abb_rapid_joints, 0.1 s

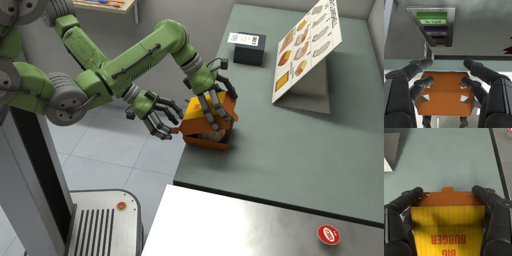R joints -33 -30 63 75 120 99 -72, 518 -65 970, 60 -20 -77, -31 -95 0, 83, tips 18 -50 146, 18 49 147, -18 70 149, -18 -71 149. L joints -54 -53 45 86 -36 -45 -16, 376 -11 858, 78 -28 -57, 34 94 0, 52, tips 18 34 146, 18 -34 146, -18 -34 146, -18 34 146. Torso joints 783. Base. Camera 342 -836 1616, 8 73 -68, 100 -8 3
T_ROB_R: MoveAbsJ [-32.7,-29.9,63.0,75.3,119.8,98.8,-72.4], vmax, fine, tool0;
T_ROB_R: g_MoveTo 82.8;
T_ROB_R: Set_thumb [18.4,-49.9,146.3];
T_ROB_R: Set_index [18.4,48.9,146.9];
T_ROB_R: Set_middle [-18.4,70.1,148.8];
T_ROB_R: Set_ring [-18.4,-70.8,148.6];
T_ROB_L: MoveAbsJ [-54.3,-52.8,44.9,86.4,-36.4,-45.2,-15.9], vmax, fine, tool0;
T_ROB_L: g_MoveTo 51.8;
T_ROB_L: Set_thumb [18.4,33.8,146.3];
T_ROB_L: Set_index [18.4,-34.0,146.4];
T_ROB_L: Set_middle [-18.4,-33.8,146.1];
T_ROB_L: Set_ring [-18.4,33.7,146.5];
Set_torso [783.4];
Set_base [0.0,0.0,0.0];

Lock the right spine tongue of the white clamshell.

T_ROB_R: MoveAbsJ [-32.6,-30.3,63.8,74.8,120.0,98.5,-72.1], vmax, fine, tool0;
T_ROB_R: Set_thumb [18.4,-49.6,146.6];
T_ROB_R: Set_index [18.4,49.0,146.6];
T_ROB_R: Set_middle [-18.4,56.1,152.9];
T_ROB_R: Set_ring [-18.4,-56.6,152.8];
T_ROB_L: MoveAbsJ [-43.4,-60.7,45.2,94.6,-24.0,-34.5,-40.4], vmax, fine, tool0;
T_ROB_L: g_MoveTo 52.1;
T_ROB_L: Set_thumb [18.4,33.5,146.3];
T_ROB_L: Set_index [18.4,-33.6,146.3];
T_ROB_L: Set_middle [-18.4,-33.6,146.1];
T_ROB_L: Set_ring [-18.4,33.4,146.5];
Set_base [0.1,0.0,0.0];
